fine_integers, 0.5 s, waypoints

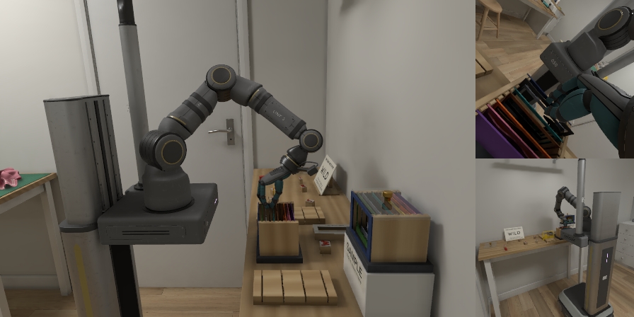R 347 21 939, -11 -2 -99, -99 -13 11, 0, tips 12 32 104, 20 46 105, 5 44 105. Base. Camera 344 -850 1296, -9 97 -24, 100 8 -5
34733,2145,93865,22954,-20146,-1080,24,1228,3186,10410,2002,4573,10502,501,4366,10543,0,0,0

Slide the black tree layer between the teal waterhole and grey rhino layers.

34697,2127,92535,22972,-20166,-1054,33,1183,3307,10448,2002,4604,10555,485,4356,10477,11,4,0
